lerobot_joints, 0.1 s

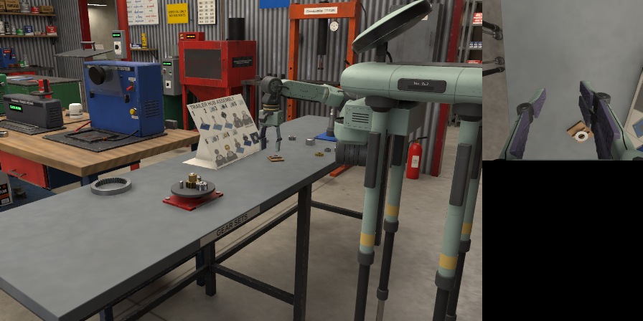R joints 71 106 -66 123 -63 100 -38, 582 -30 953, 0 0 -100, 99 11 1, 54. Torso joints 584. Base. Camera -277 1337 1379, 57 -77 -29, -81 -59 0
{"j1.pos": 70.8, "j2.pos": 106.3, "j3.pos": -65.5, "j4.pos": 122.7, "j5.pos": -62.9, "j6.pos": 100.3, "j7.pos": -38.4, "grip.pos": 45, "t1.pos": 583.9, "forward.pos": 0.0, "left.pos": 0.0, "turn_left.pos": 0.0}

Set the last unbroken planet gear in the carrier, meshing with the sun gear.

{"j1.pos": 79.2, "j2.pos": 105.1, "j3.pos": -65.1, "j4.pos": 122.9, "j5.pos": -63.4, "j6.pos": 101.7, "j7.pos": -42.6, "grip.pos": 45, "t1.pos": 583.4, "forward.pos": -0.2, "left.pos": 0.2, "turn_left.pos": 0.0}
